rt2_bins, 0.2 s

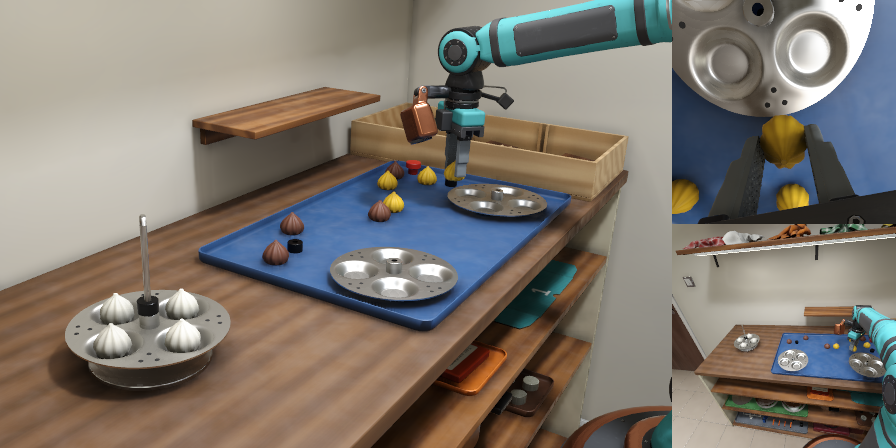R 588 58 88, 0 1 -100, -87 49 0, 33. Camera -189 1239 492, 63 -69 -35, -73 -69 3

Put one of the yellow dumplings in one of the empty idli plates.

0 118 93 128 127 128 132 181
